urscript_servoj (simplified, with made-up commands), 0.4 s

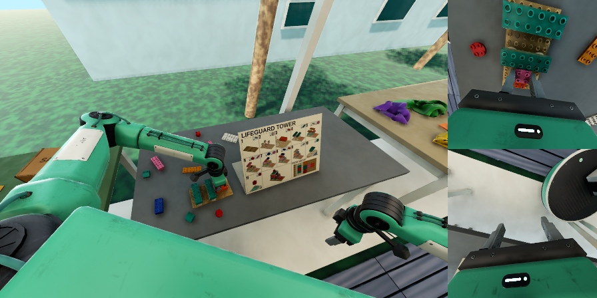R joints 51 75 -78 135 64 -80 4, 361 -326 79, 0 -1 -100, -84 54 -1, 80. L joints 76 40 -103 119 69 -76 29, 444 137 49, 0 0 -100, 81 58 0, 30. Torso joints 619. Base. Head 15 48. Camera 130 19 668, 65 17 -74, 26 -97 0
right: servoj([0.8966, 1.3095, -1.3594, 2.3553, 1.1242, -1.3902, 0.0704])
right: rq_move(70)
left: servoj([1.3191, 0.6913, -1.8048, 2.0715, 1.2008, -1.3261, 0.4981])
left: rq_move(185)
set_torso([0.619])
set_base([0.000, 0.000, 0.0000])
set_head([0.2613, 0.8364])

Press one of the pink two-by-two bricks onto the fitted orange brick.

right: servoj([0.8978, 1.3051, -1.3591, 2.3489, 1.1274, -1.3918, 0.0675])
left: servoj([1.3070, 0.6822, -1.8273, 2.0436, 1.1869, -1.2976, 0.4919])
left: rq_move(255)
set_base([0.000, 0.000, -0.0002])
set_head([0.2591, 0.8364])
